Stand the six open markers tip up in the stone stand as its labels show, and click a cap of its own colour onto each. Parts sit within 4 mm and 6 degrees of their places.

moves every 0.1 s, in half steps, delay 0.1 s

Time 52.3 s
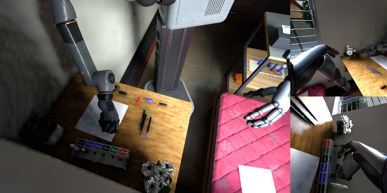C560 R457664303456575451566491426008t517529608i525564609m506543574r487540567e433558387 L590625309437577508534518592096t517513622i529394623m506393625r482393621e679573397

R545504514530488486500
R547506511530488483500
R550506508530486483500
R548508507530486486500
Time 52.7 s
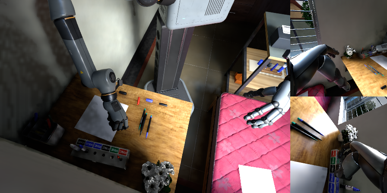C560 R468666306469589466572499431008t517529608i525564609m506543574r487540567e434556386 L590625309437577508534518592096t517513622i529394623m506393625r482393621e679573397

R549508505532488487500
R554508504532488487500
R559510497532488487500
R560514495532490487500
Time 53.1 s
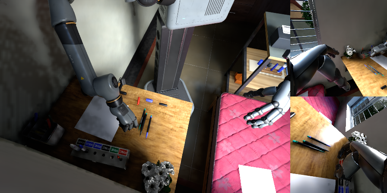C560 R479668309480597486579508439008t517529608i525564609m506543574r487540567e433562385 L590625309437577508534518592096t517513622i529394623m506393625r482393621e679573397

R563516495534492488500
R564520493533492490500
R562528492533496490500
R559532490533498490500
